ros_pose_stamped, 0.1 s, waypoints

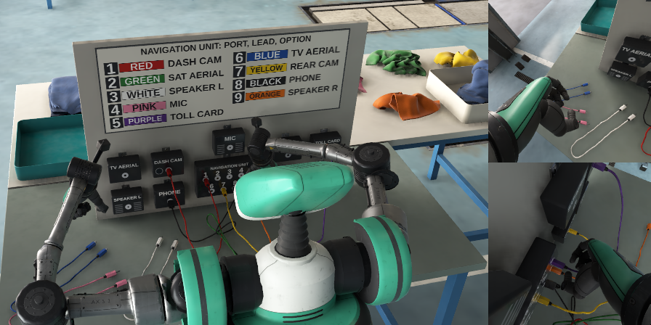R 644 -91 132, 36 39 -85, 0 -91 -42, 10, tips 17 29 107, 18 65 108, 7 43 74, -10 40 65, -22 40 58. L 459 397 247, 11 -41 -91, -61 -74 26, 12, tips 17 -28 107, 17 -66 108, 6 -44 75, -10 -40 66, -22 -39 59. Base. Camera -829 367 1272, 79 -23 -57, -25 -97 3
right_pose: {position: {x: 0.6436, y: -0.0913, z: 0.1318}, orientation: {x: -0.961, y: 0.039, z: -0.177, w: 0.210}}
right_gripper: {position: 0.0099}
right_thumb: {thumb_x: 0.0171, thumb_y: 0.0293, thumb_z: 0.1066}
right_index: {index_x: 0.0179, index_y: 0.0650, index_z: 0.1076}
right_middle: {middle_x: 0.0065, middle_y: 0.0433, middle_z: 0.0739}
right_ring: {ring_x: -0.0097, ring_y: 0.0403, ring_z: 0.0652}
right_little: {little_x: -0.0219, little_y: 0.0400, little_z: 0.0579}
left_pose: {position: {x: 0.4593, y: 0.3966, z: 0.2470}, orientation: {x: 0.926, y: -0.309, z: 0.118, w: 0.180}}
left_gripper: {position: 0.0119}
left_thumb: {thumb_x: 0.0175, thumb_y: -0.0279, thumb_z: 0.1066}
left_index: {index_x: 0.0174, index_y: -0.0660, index_z: 0.1075}
left_middle: {middle_x: 0.0063, middle_y: -0.0436, middle_z: 0.0747}
left_ring: {ring_x: -0.0101, ring_y: -0.0405, ring_z: 0.0662}
left_little: {little_x: -0.0216, little_y: -0.0389, little_z: 0.0594}
base: {forward: 0.0000, left: 0.0000, turn_left: 0.000}

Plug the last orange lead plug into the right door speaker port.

right_pose: {position: {x: 0.6382, y: -0.0916, z: 0.1325}, orientation: {x: -0.956, y: 0.045, z: -0.200, w: 0.209}}
right_gripper: {position: 0.0104}
right_thumb: {thumb_x: 0.0166, thumb_y: 0.0296, thumb_z: 0.1057}
right_index: {index_x: 0.0171, index_y: 0.0657, index_z: 0.1078}
right_middle: {middle_x: 0.0066, middle_y: 0.0435, middle_z: 0.0735}
right_ring: {ring_x: -0.0097, ring_y: 0.0404, ring_z: 0.0659}
right_little: {little_x: -0.0214, little_y: 0.0400, little_z: 0.0584}
left_pose: {position: {x: 0.4594, y: 0.3968, z: 0.2477}, orientation: {x: 0.928, y: -0.304, z: 0.119, w: 0.178}}
left_gripper: {position: 0.0123}
left_thumb: {thumb_x: 0.0174, thumb_y: -0.0275, thumb_z: 0.1065}
left_index: {index_x: 0.0172, index_y: -0.0658, index_z: 0.1074}
left_middle: {middle_x: 0.0062, middle_y: -0.0433, middle_z: 0.0751}
left_ring: {ring_x: -0.0101, ring_y: -0.0405, ring_z: 0.0670}
left_little: {little_x: -0.0218, little_y: -0.0400, little_z: 0.0580}
